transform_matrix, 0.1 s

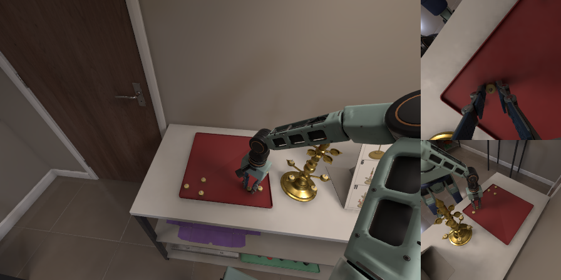R 444 165 33, 0 0 -100, 32 95 0, 27. Camera -4 166 726, 66 27 -70, 38 -93 0
matrix: -0.948 0.320 -0.001 0.444 0.320 0.948 -0.001 0.165 0.000 -0.001 -1.000 0.033; gripper: 0.027

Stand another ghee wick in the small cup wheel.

matrix: -0.947 0.320 -0.001 0.444 0.320 0.947 -0.001 0.165 0.000 -0.002 -1.000 0.033; gripper: 0.020
